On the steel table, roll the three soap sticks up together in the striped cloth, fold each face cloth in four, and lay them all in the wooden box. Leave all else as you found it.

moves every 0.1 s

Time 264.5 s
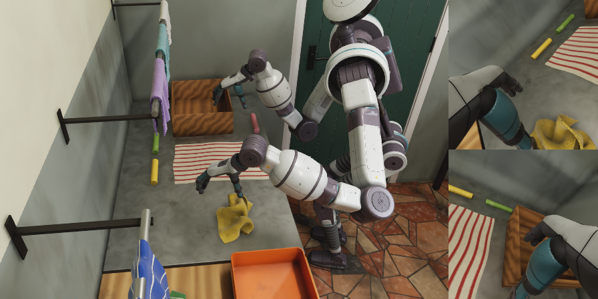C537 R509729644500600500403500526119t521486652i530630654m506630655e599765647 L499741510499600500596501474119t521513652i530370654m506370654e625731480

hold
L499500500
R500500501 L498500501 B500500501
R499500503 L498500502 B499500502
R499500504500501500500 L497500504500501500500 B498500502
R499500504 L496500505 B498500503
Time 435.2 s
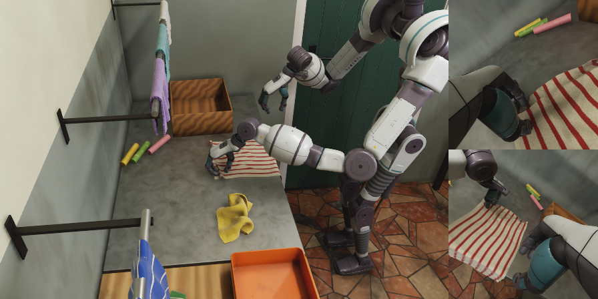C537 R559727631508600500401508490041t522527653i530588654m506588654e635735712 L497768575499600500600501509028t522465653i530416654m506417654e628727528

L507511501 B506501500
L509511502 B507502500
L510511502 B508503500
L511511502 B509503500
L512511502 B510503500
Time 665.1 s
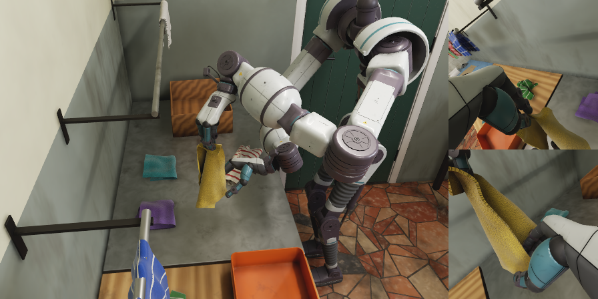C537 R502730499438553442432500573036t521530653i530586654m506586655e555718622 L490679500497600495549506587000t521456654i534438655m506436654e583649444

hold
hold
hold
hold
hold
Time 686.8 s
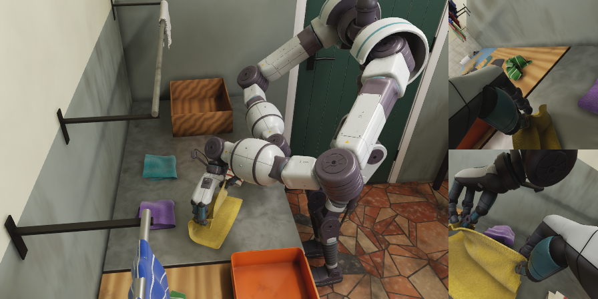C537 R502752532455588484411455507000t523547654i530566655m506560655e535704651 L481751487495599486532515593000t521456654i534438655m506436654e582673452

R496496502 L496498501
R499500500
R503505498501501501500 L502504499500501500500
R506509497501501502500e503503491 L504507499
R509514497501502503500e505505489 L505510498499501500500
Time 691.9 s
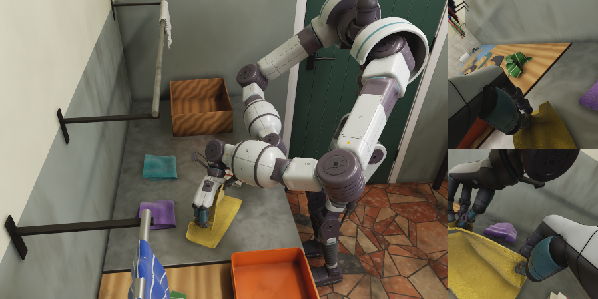C537 R501756532457589485410457505000t523547654i530566655m506560655e535703652 L483754486496599488531513594000t521456654i534438655m506436654e584674451

R513514495502504504500e508509484 L506508499
R512513496501503504500e507507486 L505508499499501501500
R510513496501502504500 L505508499499501501500
R511513496501502503500 L506509499498501500500
R510512496501502503500 L506507498
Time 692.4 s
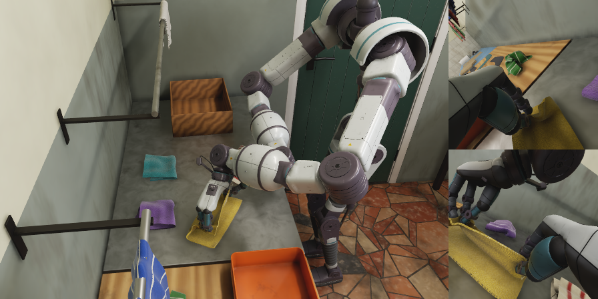C537 R507763530450586490414451508000t523547654i530566655m506560655e539708644 L486759485495599485533515593000t521456654i534438655m506436654e586676451

R509510497501502503500 L505506498499501501500
R507508498501501502500 L504505499499501501500
R505506498 L502504500
R503504499500501501500 L501502500499500500500
R501502500
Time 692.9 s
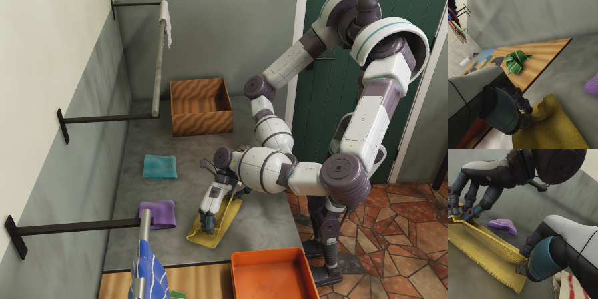C537 R510766529447584492416447510000t523548654i530566655m506560655e542711641 L488761485494598484534517592000t521456654i534438655m506436654e587676451

R500500500500500500500
hold
hold
hold
Rt500519493i499488495m501497497 Lt502476491i495514494m500504497
R501500500t499502498i500504499m500512500 L500500499t501494497i497498499m500490500
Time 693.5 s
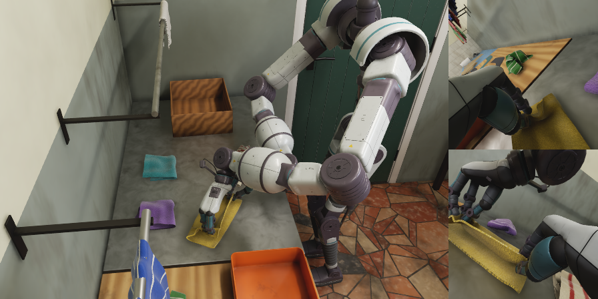C537 R510766529447584492416447510000t523548653i530567655m506562654e542711641 L488761485494598484534518592000t520456654i531437655m506435654e587676451

R503500500t498481500i500519500m500523500 L500500498t501514500i499477501m500479501
R504499499t498474501i500524501m500527501 Lt501521500i499475500m500476501
R504499499t499475500i500520500m500518500e498498498 L500499498t501522500i499479499m500481500
R504498499t500487499i500511499m500512500 L500499498t500511500i499487499m500490500
R505500499t500491499 L500499497t500503500i500494499
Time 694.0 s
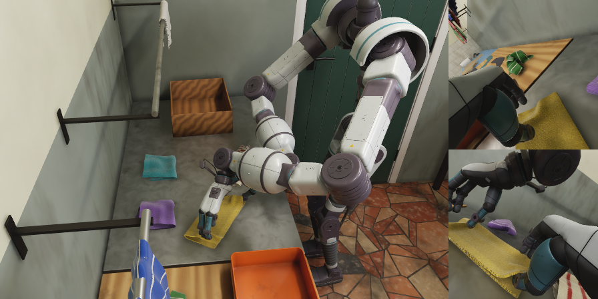C537 R512766528447584492416447510047t521524653i530593655m506592655e542711640 L488761484494598484534518592050t521478653i530408655m506407654e587676450

R506500498t500493500 L500499497i500497500e499496498
R506499498
R505499499t500494501 L499498498
R505499499 L499497497
R506499498 L500497497
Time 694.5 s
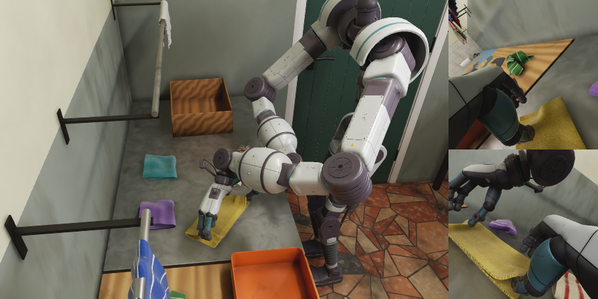C537 R515765528447584492415447510054t522520653i530594654m506594655e542712640 L488760482494598484534518592050t522477653i530406655m506407655e587675449

R508499497500500499500 L500497497501500500500
R508498497 L500496497501501500500
R507497498t500499500 L500495496501501500500
R506495498500500499500 L500495497501501499500
R505491499501499497500t500502500e496495500 L500491497502502499500
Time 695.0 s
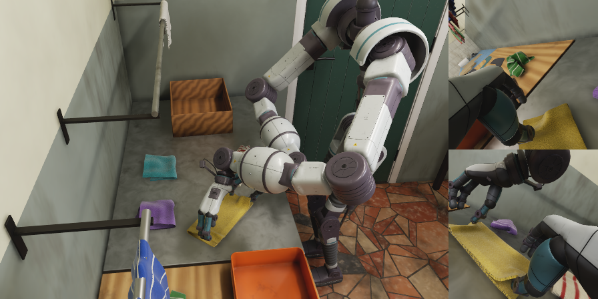C537 R519763526449585492414449510055t521518653i530594654m506594655e544713639 L488758481494599485536516592050t522477653i530407655m506407655e589673448

R504486499501497496500t500503500e492491503 L500487497502502499500
R503480499501496495500e490489506 L500482496502502499500
R504478499502496493500 L500480497503503499500
R502478500502496494500 L499480497503503499500
R501483500502496495500 L499484498
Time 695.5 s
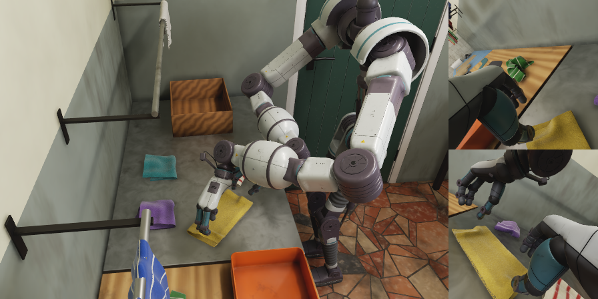C537 R521753526458590491409458502052t522521653i530594654m506594655e539708641 L487748479495599490540511591050t522477653i530407655m506407655e592668444

R501492500 L500493499
L500498500
R500500500
hold
R500499500500500499500t500499500i500502500m500502500 L501499500501501500500
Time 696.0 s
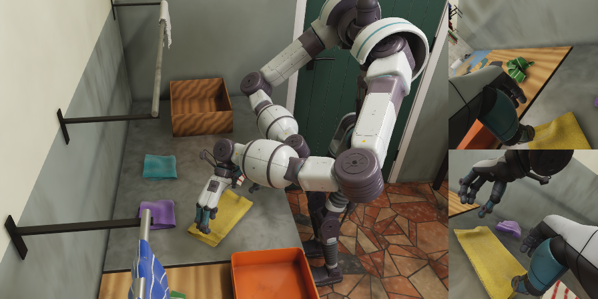C537 R521752526459591491409459501053t522521653i530594654m506594655e538707642 L487747479496599490540511591050t522477653i530407655m506407655e592667444

R499498502501497498500t500495500i500506500m500506500 L503496498501502500500
R497495504502494497500t500492500i500509500m500509500e491490511 L505491495500503500500
R496492506503491496500t500490500i500510500m500510500e487485517 L507486493500504500500
R494490508503489495500e486483522 L509483491501506500500
R494490508504487493500e485481525 L511481490501507500500
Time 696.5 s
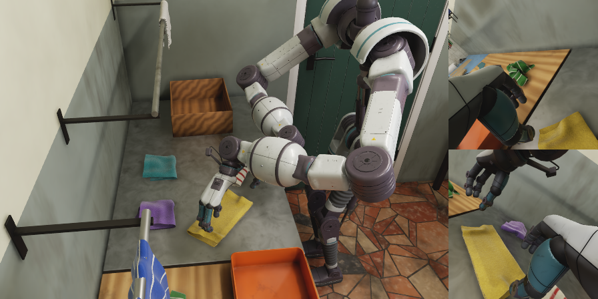C537 R519748529467594490407466486075t521511653i530606654m506606655e534702648 L491741476495599491548510587050t522477653i530407655m506407655e598663440

R493489509504486493500e485479526 L513479489501508499500
R493489508504485493500e485477527 L513478488501509499500
R493490508504484493500e486476526 L513478488501510500500
R493492507504484493500 L513478489500510500500
R493493506504485494500 L512479489500510500500
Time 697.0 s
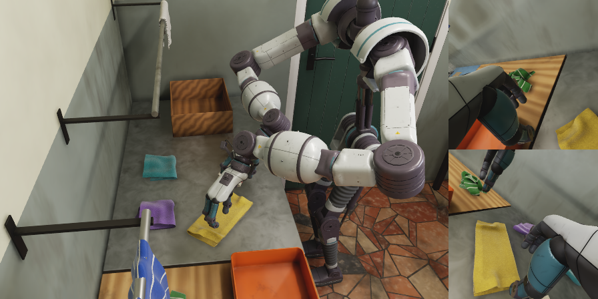C537 R517744533481598491412479457076t521510653i530606654m506606655e526690661 L498729470494600492562510578050t522477653i530407655m506407655e612653433

R494496505503486495500 L511480490501511500500
R494498504503487496500 L511481490501511500500
R494500503503487497500e492480514 L512481490500512501500
R493499502502486497500 L512480491499514502500
R493499502502486497500 L512480490499516503500
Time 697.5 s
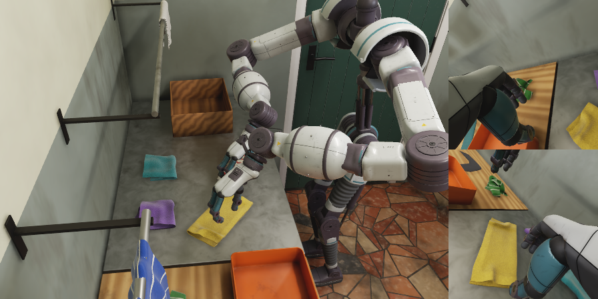C537 R514743534489599492425487436076t521510653i530606654m506606655e522680669 L504719465491599493578512561050t521477653i530407655m506407655e627643429

R494500503503486496500 L512481490499517503500
R494500502502486497500 L512481490498517504500
R493500502502487497500 L512482491498516504500
R494501502502489497500 L511485492499514503500
R495499501501490498500e494482502 L508486493499513503500
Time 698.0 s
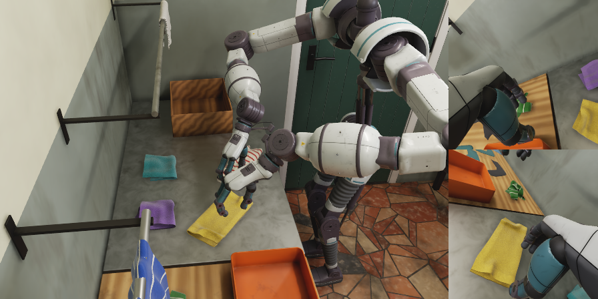C537 R511743535496600495441493420076t521510653i530606654m506606655e519671673 L510710461483598493591518536050t521477653i530407655m506407655e645632428

R496500500501492499500 L506489494499511503500
R497500500501495499500 L505492496500508502500
R499500500 L503496498500504501500
R499500500500499499500 L501499499
hold
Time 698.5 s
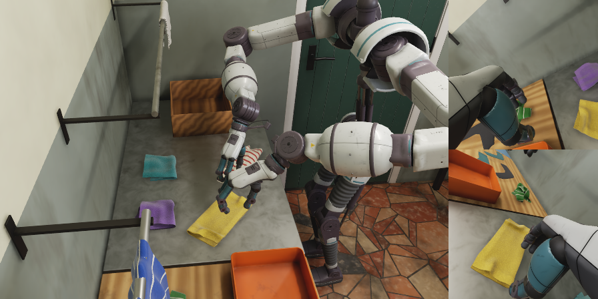C537 R510743535497600496447495415076t521510653i530606654m506606655e517666673 L511707459480598494594521527050t521477653i530407655m506407655e651628428

hold
R497502492500501500500
R494504482501501500500
R491507472502502499500
R488509467502502499500
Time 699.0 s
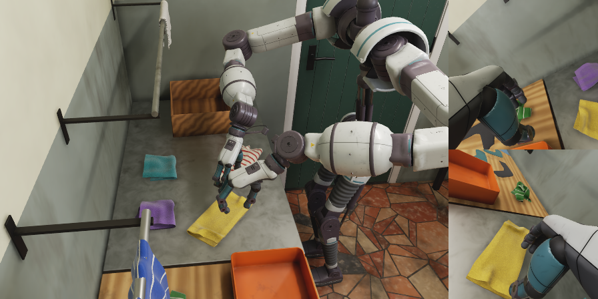C537 R507745527498600497445497417076t521510653i530606654m506606655e517667666 L511707459480598494594521527050t521477653i530407655m506407655e651628428

R487511465502502499500e498503461
R487512465501503499500e499503460
R488513467501502500500
R490515471501502500500
R491515477
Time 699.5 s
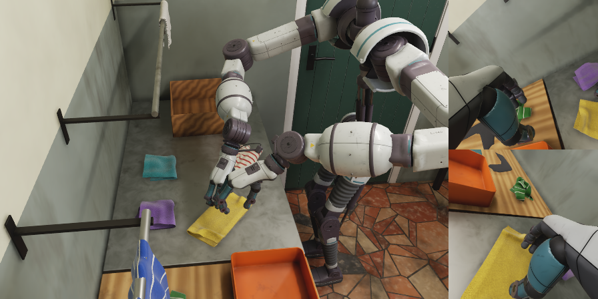C537 R501752510500600501442501419076t521510653i530606654m506606655e517670645 L511707459480598494594521527050t521477653i530407655m506407655e651628428

R492516482
R493518485
R495520487
R497520491e505509488
R497518495
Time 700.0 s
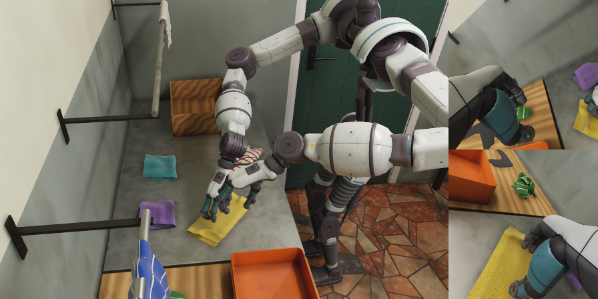C537 R498762504500600500442500419076t521510653i530606654m506606655e520675636 L511707459480598494594521527050t521477653i530407655m506407655e651628428

R499515498
R500514500
R500512500
R499511500
R500509500
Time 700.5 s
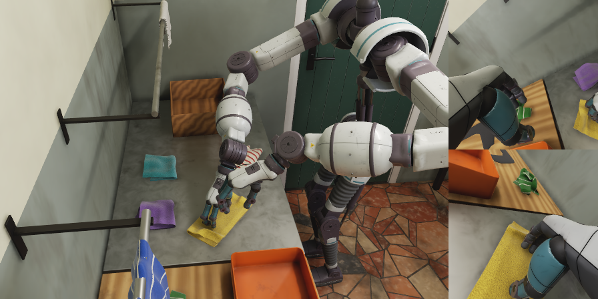C537 R498769503500600500442500419076t521510653i530606654m506606655e522679634 L511707459480598494594521527050t521477653i530407655m506407655e651628428

R500506500
R500504501
hold
hold
R500503500
Rt500504500i500498500m500498500
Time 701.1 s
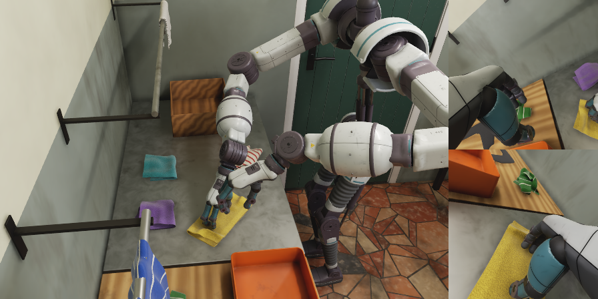C537 R498769503499600500442500419076t521510653i530606654m506606654e522680634 L511707459480598494594521527050t521477653i530407655m506407655e651628428

Rt500507500i500494500m500495500
hold
Ri500495500m500495500
Rt500504500i500495500m500495500
Rt500504500i500495500m500495500
